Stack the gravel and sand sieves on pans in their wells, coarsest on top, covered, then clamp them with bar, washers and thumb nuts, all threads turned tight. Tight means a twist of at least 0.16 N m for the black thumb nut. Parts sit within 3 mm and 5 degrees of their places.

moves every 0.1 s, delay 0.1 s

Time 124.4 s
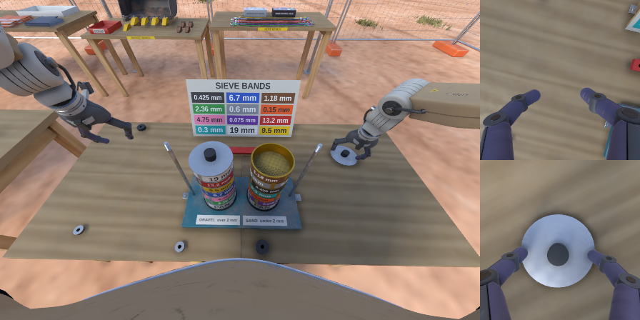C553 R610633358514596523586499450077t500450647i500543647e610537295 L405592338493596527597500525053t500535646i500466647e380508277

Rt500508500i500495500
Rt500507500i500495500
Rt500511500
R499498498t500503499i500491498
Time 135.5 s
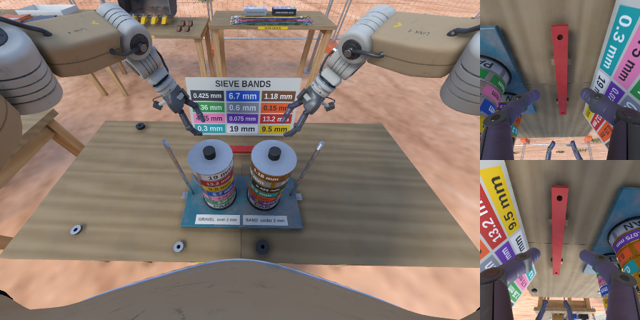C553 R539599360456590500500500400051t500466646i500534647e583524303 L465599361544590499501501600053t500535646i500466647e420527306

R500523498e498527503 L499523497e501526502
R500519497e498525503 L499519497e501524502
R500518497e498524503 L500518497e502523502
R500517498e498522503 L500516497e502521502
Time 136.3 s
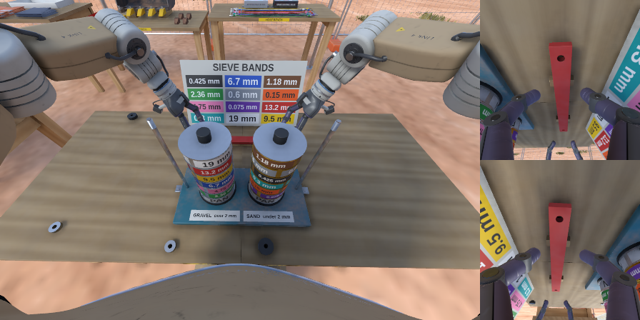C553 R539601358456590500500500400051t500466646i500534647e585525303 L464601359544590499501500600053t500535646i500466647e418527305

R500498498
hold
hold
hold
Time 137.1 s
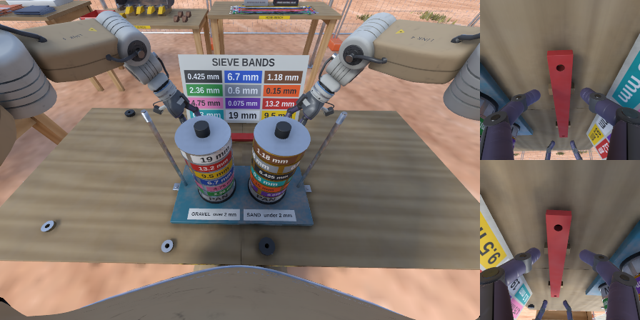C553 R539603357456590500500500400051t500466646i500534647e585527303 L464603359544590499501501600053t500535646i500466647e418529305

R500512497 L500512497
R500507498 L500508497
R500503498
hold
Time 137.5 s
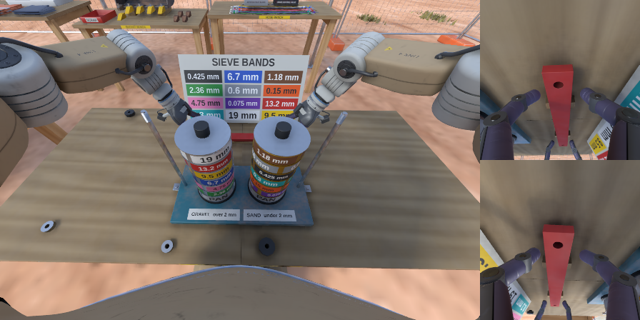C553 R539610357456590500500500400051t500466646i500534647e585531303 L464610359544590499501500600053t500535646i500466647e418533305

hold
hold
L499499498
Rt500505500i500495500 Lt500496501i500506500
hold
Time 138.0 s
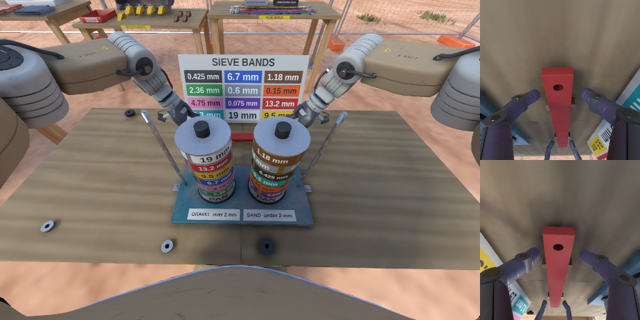C553 R539610357456590500500500400051t500466646i500534647e585531303 L464610359544590499501500600052t500535646i500466647e418533305

R500499498500501500500i500495500 Lt500495500
Rt500504500i500495500 Lt500495500i500506500
Rt500504500i500495500 Lt500494500i500506500
Rt500504500i500495500 Lt500495500i500506500
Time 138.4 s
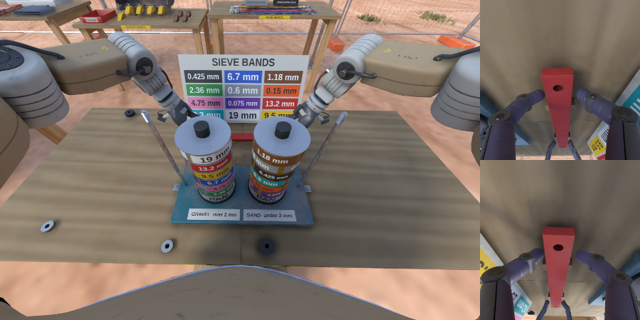C553 R539610357456590500499500400039t500472646i500528647e586531303 L464610359544590499501500600039t500529646i500473647e418533305

Rt500504500i500495500 Lt500495500i500506500
Rt500499500i500495500 Lt500495500i500501500
Ri500495500 Lt500495500
Rt500498500i500495500 Lt500495498i500509497
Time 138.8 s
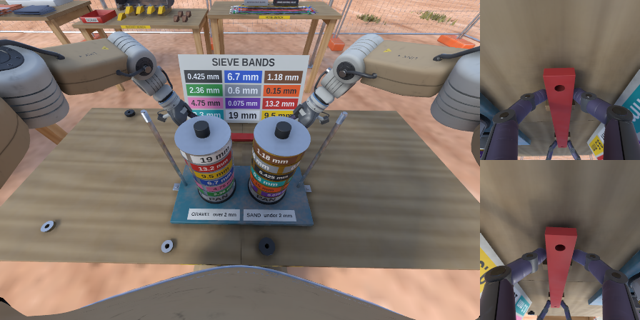C553 R539610357456590500499500400031t500474646i500522647e586531303 L464610359544590499501500600030t500523646i500477647e418533305

Ri500494500 Lt500489496i500523492
Rt500504499i500493498 Lt500482492i500533485
Rt500513496i500482492 Lt500479491i500533484
Rt500521493i500473486 Lt500478491
Rt500522492i500471485
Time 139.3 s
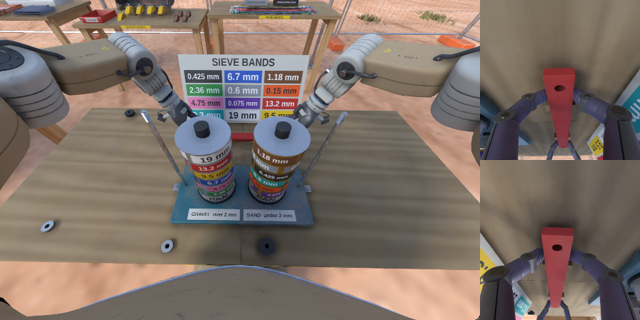C553 R539610357456590500499500400027t500474645i500517646e586531303 L464610359544590499501500600026t500522646i500479646e418533305

Rt500523492i500471485 L500498497
R500497497t500522492 L500497497
R500492497 L500492497
R500484497 L500484497
R500476497 L500476496
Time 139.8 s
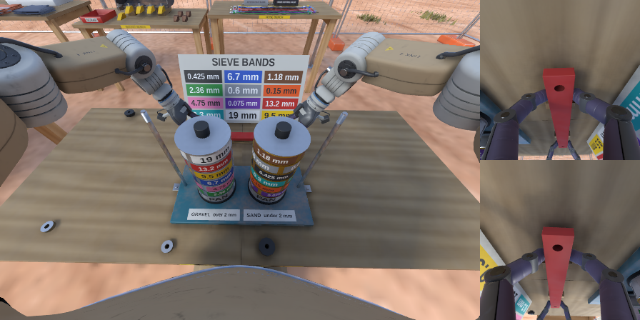C553 R539609357456590500499500400026t500475645i500517646e586531303 L464609359544590499501500600026t500522646i500479646e418532305

R500468496 L500468496
R500461494499499501500 L500461494
R500454492 L500454492
R499450490 L500450489
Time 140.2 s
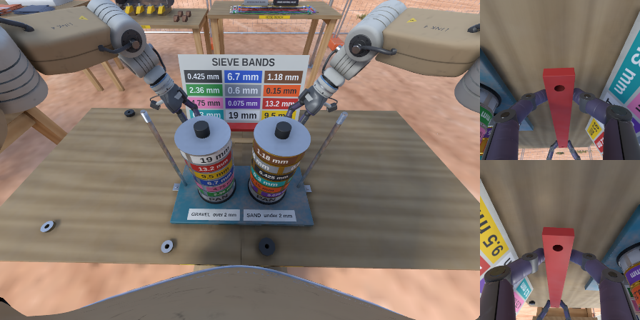C553 R539595356456590500500500400026t500475645i500517646e587523301 L464595358544590500501500600026t500522646i500479646e417525304

R499448488 L500448487
R500448487 L500448486e502471490
R500448486 L500449485e503470488
R499448484 L500448483e503469486
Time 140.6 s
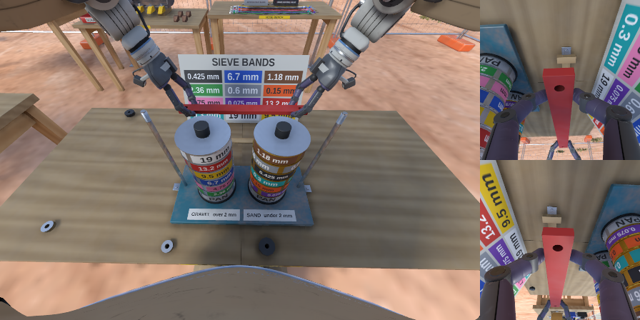C553 R539574352455590500500500400026t500475645i500517646e587511297 L464574353544590500500500600026t500522646i500479646e416512300

R499450483e493471486 L500449482e505470485
R499450480500499500500 L500450480e504470482
R500452477 L500452477e503473481
R499454474e499475480 L499454473e498475479
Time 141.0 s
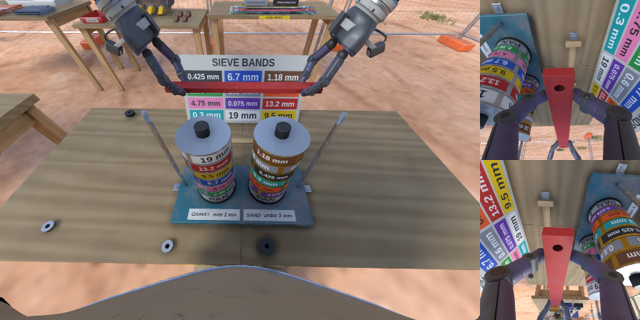C553 R539553345456590500500500400026t500475645i500517646e586498290 L464553346544590500500500600026t500522646i500479646e416498292

R499458469e506475476 L499457468500499500500e493477477
R500465461e517480474 L499465461e482481475
R500472455e526487474 L500473455e475488476
R500482453e531494477 L500483453e470497482
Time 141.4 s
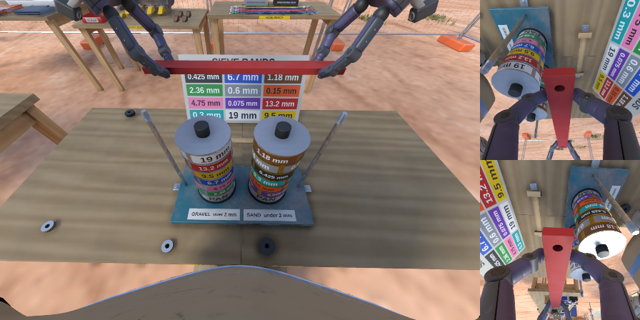C553 R539537331456590500501500400026t500475645i500517646e589487279 L464537332544590501499500600026t500522646i500479646e411487281

R499491455e532502482 L499491454e469504486
R499498461 L499497461
R500501466 L499501467
R500503476 L500504476
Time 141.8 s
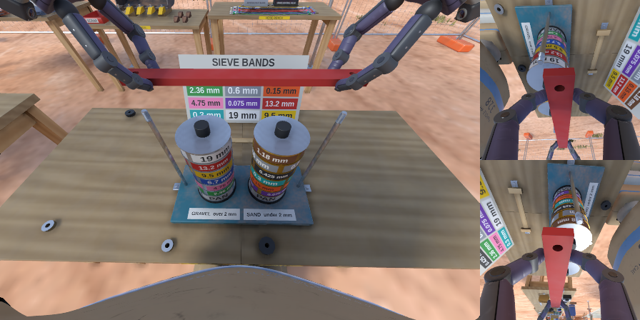C553 R539534314456590500500500400026t500475645i500517646e603486270 L464534315544590501499499600026t500522646i500479646e398486273

R500504484 L500505483
R500503491 L500503491
hold
L500498499
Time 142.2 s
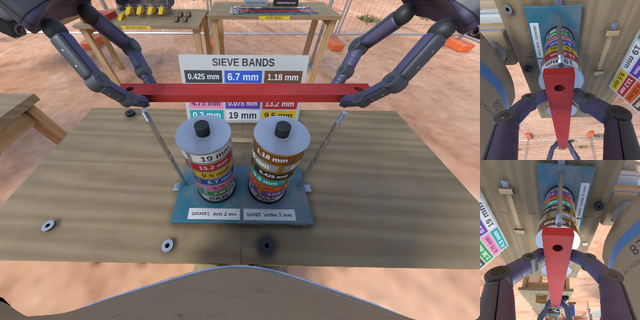C553 R539536308456590500501500400026t500475645i500517646e609488269 L464536309544590500499500600026t500522646i500479646e393489272

hold
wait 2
R500498500 L499498499
L499498500
hold
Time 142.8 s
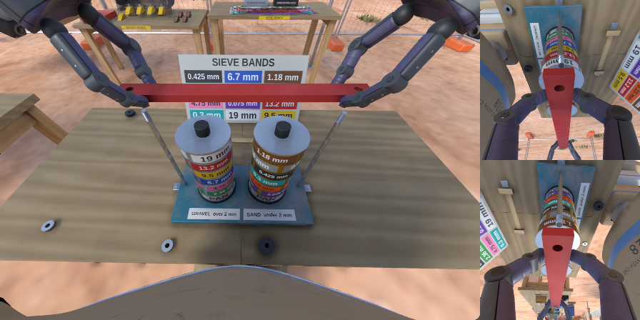C553 R538536308456590499501499400026t500475645i500517646e608488269 L464536309544590500499500600026t500522646i500479646e393489272

hold
hold
R501504498 L500504500500501500500
R500509498500501500500 L500509501
R500511498 L500511501500501500500
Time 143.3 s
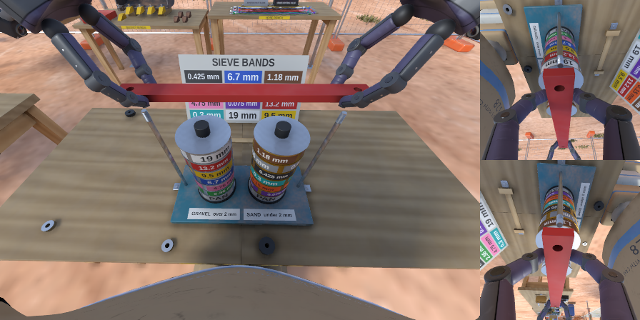C553 R539537308456590499501500400026t500475645i500517646e609489269 L464537309544590500500500600026t500522646i500479646e393490273

R500510498 L499510499
R500508499 L499508498
R501506499 L500506499
R501505499 L500504499
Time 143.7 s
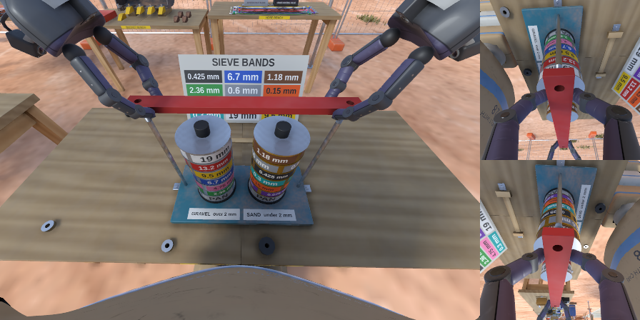C553 R538542308456590499500499400026t500475645i500517646e611492271 L464542309544590499501500600026t500522646i500479646e391493274

R500503499 L500503499
R500501498 L499501499
hold
hold
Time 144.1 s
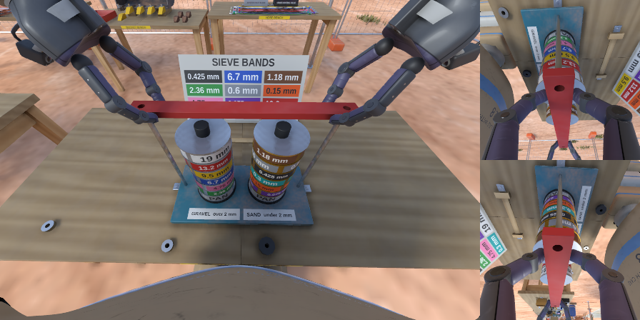C553 R538544308456590500500499400026t500475645i500517646e612493271 L464544310544590499501500600026t500522646i500479646e390494275

hold
R501503499i500471486 L500503499
R501508499 L500508499
R500510499 L500511499
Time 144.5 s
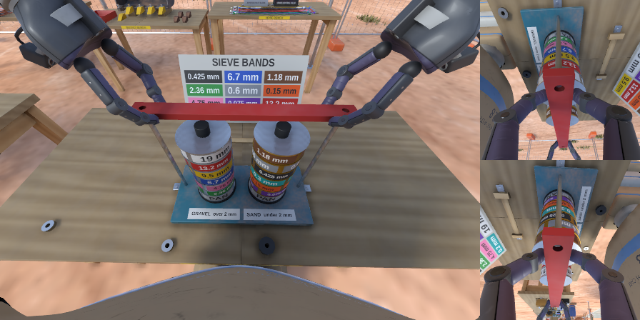C553 R539546308456590500500499400026t500475645i500517646e612494271 L464546310544590499501500600026t500522646i500479646e390494275

R500509499 L499509499
R500507499 L499507498
R500505499 L500505499
hold
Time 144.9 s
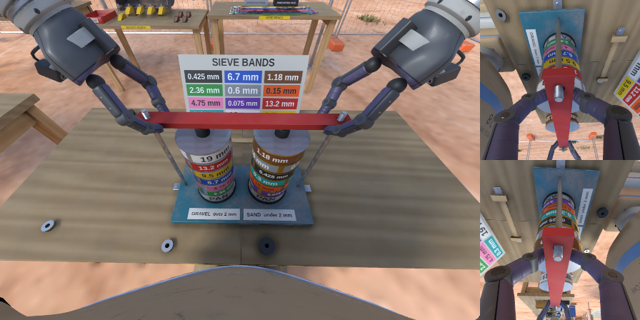C553 R538550308456590499500499400026t500475645i500517646e614496273 L464550310544590499501500600026t500522646i500479646e388497276

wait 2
L500499499t500483494i500522492
Lt500498502i500510499
Lt500524506i500484505
Lt500542504i500460503
L500499499t500545498i500456500
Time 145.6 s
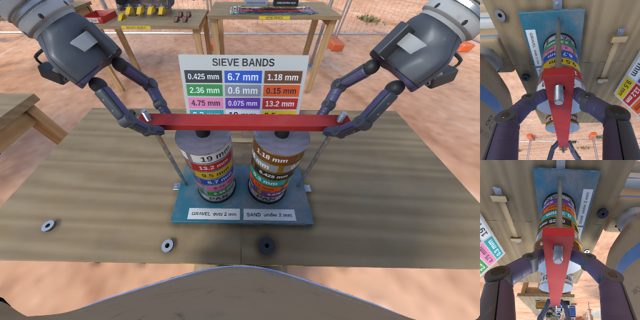C553 R538550308456590500500499400026t500475645i500517646e614496273 L464550310544590499501500600033t500527649i500477649e388497277

Lt500530494i500466496
Lt500512496i500479495
Lt500505498
hold
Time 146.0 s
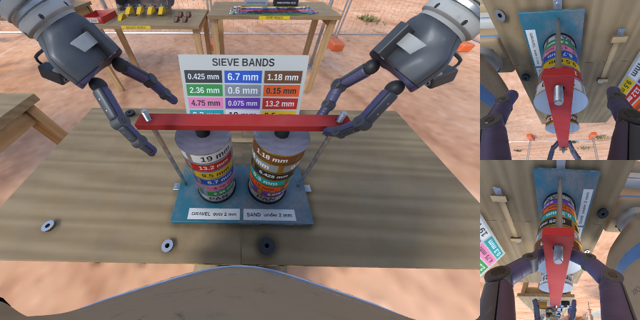C553 R538550308456590499500499400026t500475645i500517646e614496273 L464551310544590499501500600123t500572647i500432648e388497277

Lt500503499
R500499499t500520494i500474489 Lt500501500
Rt500508500i500488498
Rt500483506i500516505
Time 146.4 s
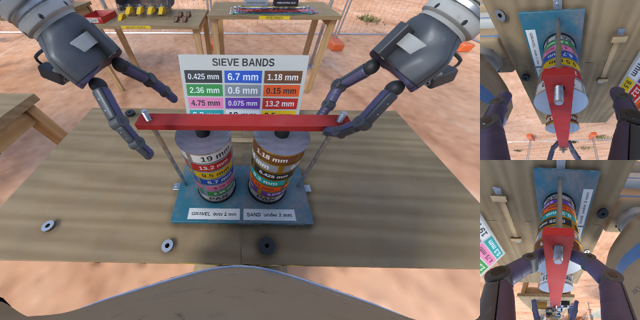C553 R538550308456590500500499400026t500475645i500518646e614497273 L464551310544590499501500600126t500575646i500427647e388497277

Rt500459503i500542503
Rt500456499i500551499
Rt500468495
Ri500522495
